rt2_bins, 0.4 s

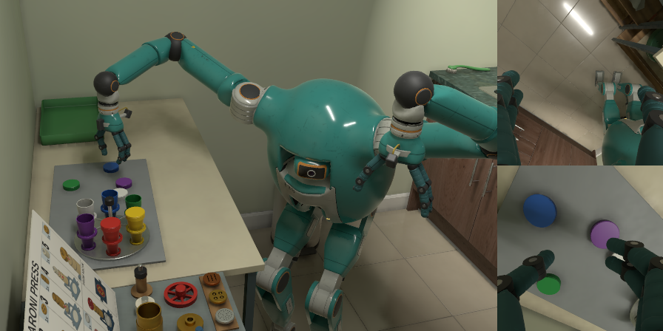R 363 -555 862, -1 1 -100, 3 100 1, 58, tips 0 -38 145, 12 37 147, -12 37 147. L 446 340 1092, 0 0 -100, 0 -100 0, 126, tips 0 75 145, 12 -74 147, -12 -74 147. Base. Camera 1442 591 1692, -75 -45 -49, -54 84 5

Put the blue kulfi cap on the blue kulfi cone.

0 99 86 103 128 128 133 138 128 128 128 128 128 128 128 128 128 128 128 128 128 128 128 0 128 128 128 128 128 128 128 128 128 128 128 128
